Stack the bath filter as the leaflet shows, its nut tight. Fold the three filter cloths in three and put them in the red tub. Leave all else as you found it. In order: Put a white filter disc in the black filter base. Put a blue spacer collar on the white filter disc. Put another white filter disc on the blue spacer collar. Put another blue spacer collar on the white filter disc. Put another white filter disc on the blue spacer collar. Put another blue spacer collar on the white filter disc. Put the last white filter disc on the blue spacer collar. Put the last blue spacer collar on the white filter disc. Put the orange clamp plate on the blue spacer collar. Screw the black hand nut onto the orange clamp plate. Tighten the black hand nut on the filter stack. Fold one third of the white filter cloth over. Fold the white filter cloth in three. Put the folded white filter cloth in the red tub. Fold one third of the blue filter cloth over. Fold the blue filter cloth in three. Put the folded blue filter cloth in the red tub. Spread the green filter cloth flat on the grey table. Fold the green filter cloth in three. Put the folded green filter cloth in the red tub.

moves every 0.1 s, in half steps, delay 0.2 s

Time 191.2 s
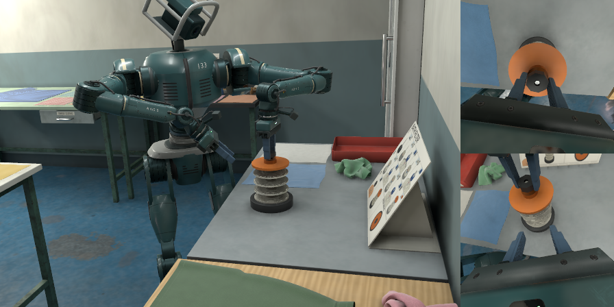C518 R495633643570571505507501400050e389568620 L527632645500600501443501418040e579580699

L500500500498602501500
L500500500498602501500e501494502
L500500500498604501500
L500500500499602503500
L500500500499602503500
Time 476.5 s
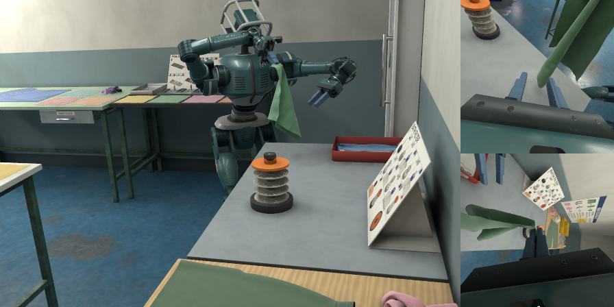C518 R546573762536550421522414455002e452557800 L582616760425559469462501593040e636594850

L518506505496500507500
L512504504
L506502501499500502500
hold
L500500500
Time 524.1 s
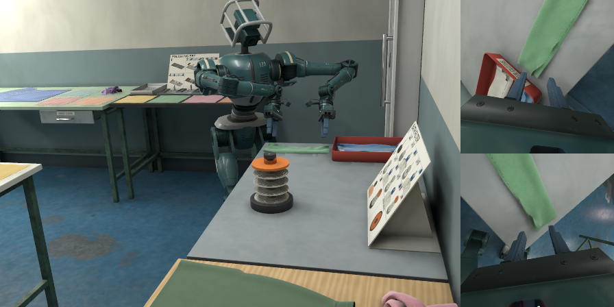C518 R540664814486586451450451429046e493596794 L601662797487585449493551586042e649602887

R494500486511528488500 L497498483517472506500
R494498486511528488500 L496498485517472506500
R494498486512528486500 L496498485516472508500
R494500486510528485500 L496498485516472508500
R494500486509528487500 L496498487517472506500
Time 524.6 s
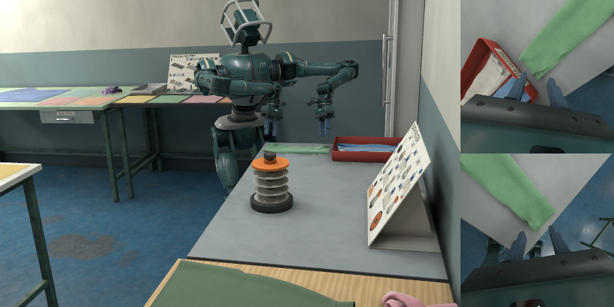C518 R539663810487593465426467441046e482597790 L600661793493592462466534588042e647601874

R494498486511528488500 L494498486517472506500
R494498486512526486500 L494498486516472508500
R496500487512528486500 L496498487516472508500
R495502488510528489500 L497500487515472505500
R495504488509530491500 L499502488514472503500
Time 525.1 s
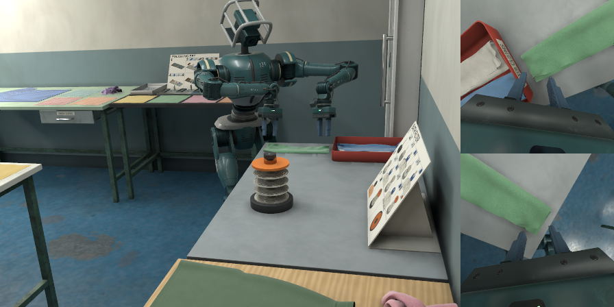C518 R537663807492597477410483460046e473600788 L599660790495597475443518580042e644600865

R496506491509530491500 L498504490513470502500
R495506493508530493500 L497504492511470501500
R495506493509530496500e485506499 L497504492511468501500
R496508491509530496500 L497504492511468501500
R497508492510530494500 L497506492511470501500
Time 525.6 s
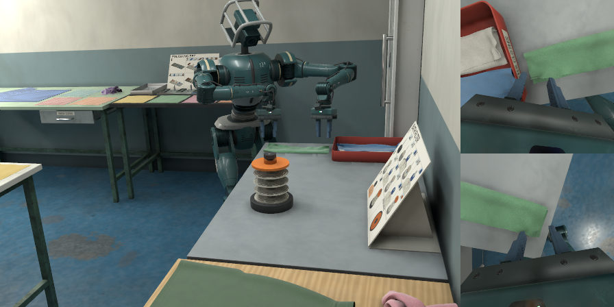C518 R536664805494599487401492485046e467603788 L598661787498599485423508563042e640601857

R496508494510532494500 L499506493511470501500
R495508493510532494500 L499504493511468501500
R496506494507528495500 L496504494511470501500e484494474
R496506494507526495500 L496504494511474501500
R498504495506520496500 L498502495507480499500
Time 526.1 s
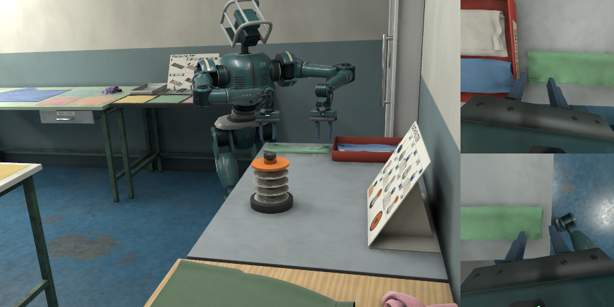C518 R535666803497600497401498513046e463607788 L598662785500600495408502539042e637601851

R499502497504514497500 L499500497504486500500
hold
hold
R501500498
hold
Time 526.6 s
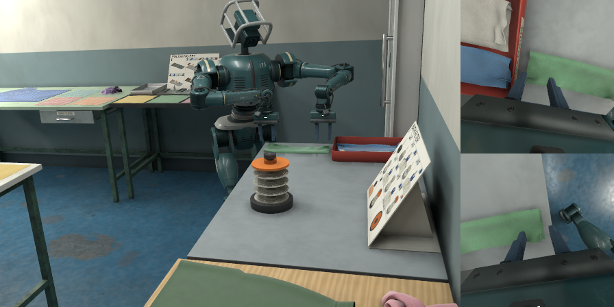C518 R535667802500600500403500526046e461608788 L597662784500600500404500526042e635600849

R500502500500500500497
R499508502501500498500
R501516503500500496500
R502528501497500492500e492508503
R503536504497500492500
R503536504499500493500 L501502498
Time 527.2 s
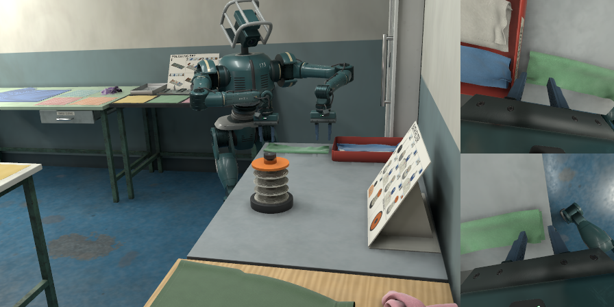C518 R535668802501600501403501526043e460609788 L597662784500600499404500526042e635600849

R502532501498500495500
R500526500
R500518500
R500512500
R500510500
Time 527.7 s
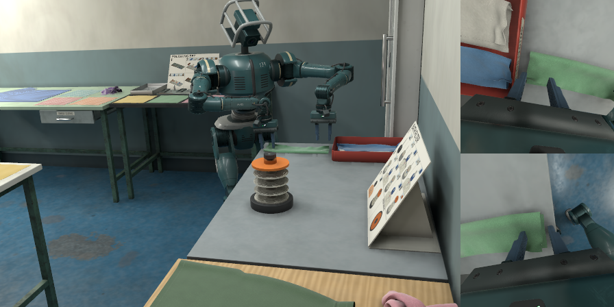C518 R535677803506600499403506525043e458614789 L598663784500600500404500526042e635600849

R500508500
R500510500 L500500500
hold
hold
R500510500501500498496
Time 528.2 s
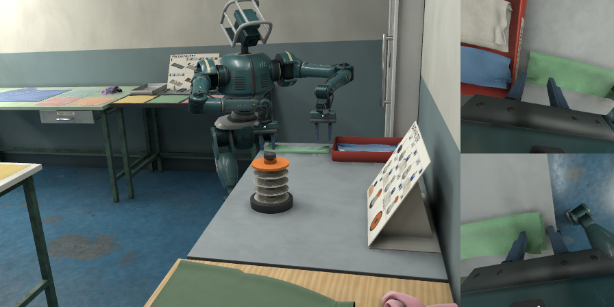C518 R535678802506600499403506525043e458614789 L597662784500600499404500526042e635600849

hold
R502510501501500498494
R503510499
R505510498499500497497
hold
R503510499499500497496
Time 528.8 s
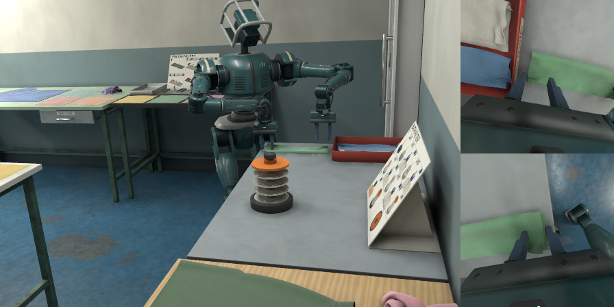C518 R534678803505600499403505525036e458614789 L597662784500600499404500526042e635600849

hold
hold
hold
R503510499501500498494
hold
